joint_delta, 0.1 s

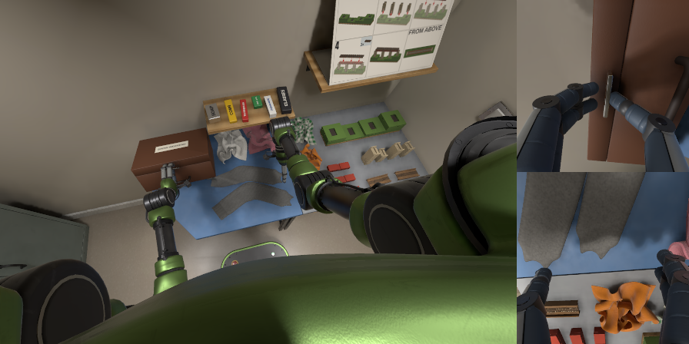R joints 0 21 55 0 -115 0, 501 -222 102, 0 0 -100, 100 0 0, 126, tips 0 -75 146, 12 74 147, -12 74 147. L joints 7 -14 99 4 -55 -8, 553 256 206, 94 0 -33, -33 0 -94, 12, tips 0 16 146, 12 -14 147, -12 -13 147. Torso joints 845. Base. Camera 93 -14 1027, 40 -10 -91, -24 -97 0

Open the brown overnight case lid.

R500499501500500500500 L500504516498467503488t500490496i500500500m500500500 B500500500
